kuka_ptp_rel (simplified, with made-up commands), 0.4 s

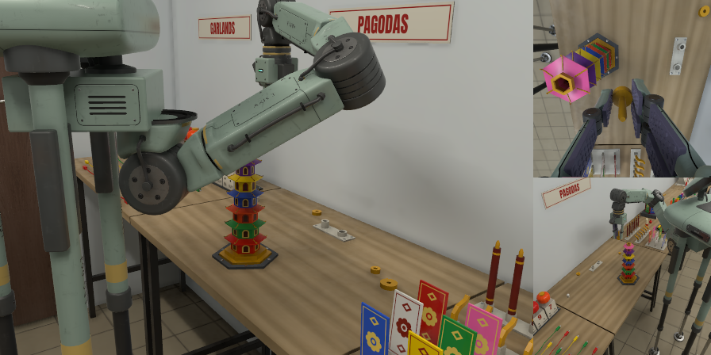R joints 12 117 -62 110 -54 104 -10, 452 299 319, 1 1 -100, 87 49 1, 22. Torso joints 619. Base. Camera 347 -834 507, 7 96 -27, 100 -7 1

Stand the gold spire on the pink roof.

PTP_REL {A1 1.33, A2 1.91, A3 7.19, A4 6.98, A5 6.87, A6 -0.57, A7 8.94}
GRIP(0.3)
